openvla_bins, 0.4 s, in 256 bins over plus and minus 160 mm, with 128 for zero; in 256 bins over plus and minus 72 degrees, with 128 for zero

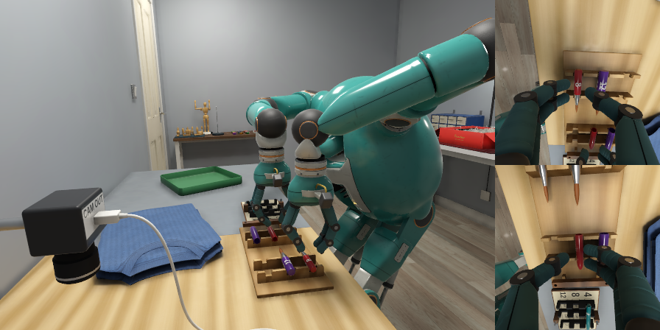R 65 133 752, 5 98 21, -99 7 -12, 20, tips 0 -21 144, 12 17 146, -12 17 146. L 127 160 615, 4 98 21, -99 6 -12, 21, tips 0 20 146, 12 -18 147, -12 -19 147. Base. Camera 365, -4 -98 -21

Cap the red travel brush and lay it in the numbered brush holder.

128 133 130 128 128 128 41 128 125 130 128 133 130 128 133 130 128 133 131 128 128 128 41 128 128 128 128 128 128 128 128 128 128 128 128
